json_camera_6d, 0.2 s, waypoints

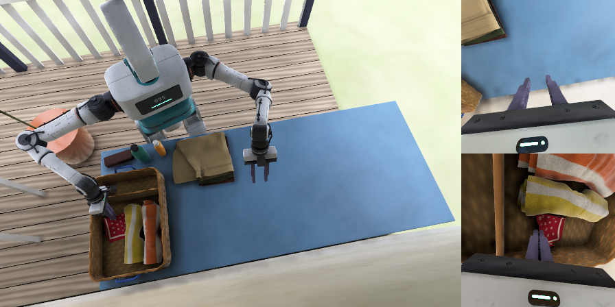R -571 307 1239, 9 67 74, 15 72 -67, 2. L 127 111 1115, 7 73 68, 99 -11 1, 42. Base. Camera 1296, -3 -37 -93
{"right": {"position": [-0.571, 0.307, 1.239], "rotation": [0.984, -0.171, 0.041, 0.154, 0.722, -0.675], "gripper": 0.002}, "left": {"position": [0.127, 0.111, 1.115], "rotation": [-0.084, -0.676, 0.732, 0.994, -0.110, 0.013], "gripper": 0.042}, "base": [0.000, 0.000, 0.000]}

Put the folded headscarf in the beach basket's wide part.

{"right": {"position": [-0.571, 0.308, 1.248], "rotation": [0.984, -0.173, 0.038, 0.154, 0.727, -0.669], "gripper": 0.000}, "left": {"position": [0.127, 0.111, 1.115], "rotation": [-0.084, -0.676, 0.732, 0.994, -0.110, 0.013], "gripper": 0.042}, "base": [0.000, 0.000, 0.000]}
